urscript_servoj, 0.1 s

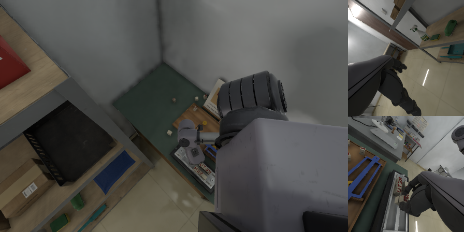R joints -39 6 119 40 -100 -125, 68 -209 890, 1 8 -100, -60 80 6, 4, tips 16 33 124, 22 60 125, 5 45 63, -12 43 55, -28 40 51. L joints -34 5 123 146 57 -149, 276 281 933, -1 34 -94, -92 -37 -12, 96, tips 15 12 123, 26 -105 124, 5 -106 125, -16 -106 122, -40 -102 103. Torso joints 661. Base. Head -83 66. Camera 167 -59 1751, 5 -40 -91, -99 -12 0
servoj([-0.6883, 0.1125, 2.0801, 0.6999, -1.7518, -2.1769]) # right
rq_move(244) # right
set_thumb([0.016, 0.033, 0.124]) # right
set_index([0.022, 0.060, 0.125]) # right
set_middle([0.005, 0.045, 0.063]) # right
set_ring([-0.012, 0.043, 0.055]) # right
set_little([-0.028, 0.040, 0.051]) # right
servoj([-0.6015, 0.0790, 2.1524, 2.5485, 1.0000, -2.6017]) # left
rq_move(0) # left
set_thumb([0.015, 0.012, 0.123]) # left
set_index([0.026, -0.105, 0.124]) # left
set_middle([0.005, -0.106, 0.125]) # left
set_ring([-0.016, -0.106, 0.122]) # left
set_little([-0.040, -0.102, 0.103]) # left
set_torso([0.661])
set_base([0.000, 0.000, 0.0000])
set_head([-1.4488, 1.1507])

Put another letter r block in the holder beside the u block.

servoj([-0.7444, 0.2585, 2.0705, 0.9426, -1.5895, -2.2863]) # right
rq_move(255) # right
set_thumb([0.018, 0.046, 0.120]) # right
set_index([0.021, 0.047, 0.120]) # right
set_little([-0.027, 0.040, 0.051]) # right
servoj([-0.6014, 0.0798, 2.1526, 2.5481, 1.0002, -2.6013]) # left
set_base([0.000, 0.000, 0.0006])
